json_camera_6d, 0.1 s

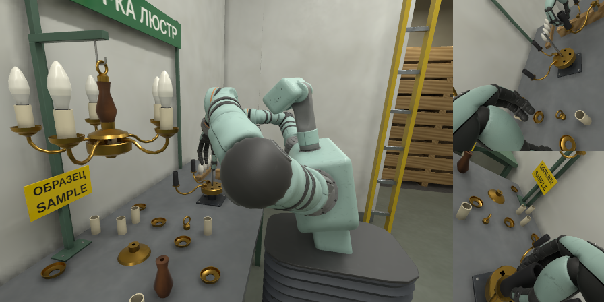R 20 23 1040, -2 97 22, -93 6 -36, 17, tips 12 23 104, 20 53 106, 5 52 104. L -53 37 668, -2 97 23, 51 21 -83, 46, tips 13 -10 105, 20 -69 105, 5 -69 105. Base. Camera 498, 2 -97 -24
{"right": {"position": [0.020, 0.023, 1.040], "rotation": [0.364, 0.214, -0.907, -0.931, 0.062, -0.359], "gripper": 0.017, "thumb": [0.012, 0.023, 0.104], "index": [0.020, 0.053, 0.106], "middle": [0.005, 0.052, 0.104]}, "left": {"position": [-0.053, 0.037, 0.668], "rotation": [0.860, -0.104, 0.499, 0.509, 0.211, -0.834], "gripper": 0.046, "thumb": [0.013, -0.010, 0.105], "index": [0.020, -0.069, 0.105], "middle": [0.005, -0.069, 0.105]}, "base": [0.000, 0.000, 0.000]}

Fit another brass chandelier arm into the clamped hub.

{"right": {"position": [0.009, 0.035, 1.015], "rotation": [0.512, 0.199, -0.835, -0.859, 0.099, -0.503], "gripper": 0.002, "thumb": [0.014, 0.038, 0.099], "index": [0.018, 0.042, 0.102], "middle": [0.005, 0.048, 0.103]}, "left": {"position": [-0.053, 0.037, 0.669], "rotation": [0.860, -0.104, 0.499, 0.509, 0.211, -0.834], "gripper": 0.046, "thumb": [0.013, -0.010, 0.105], "index": [0.020, -0.069, 0.105], "middle": [0.005, -0.068, 0.105]}, "base": [0.000, 0.000, 0.000]}
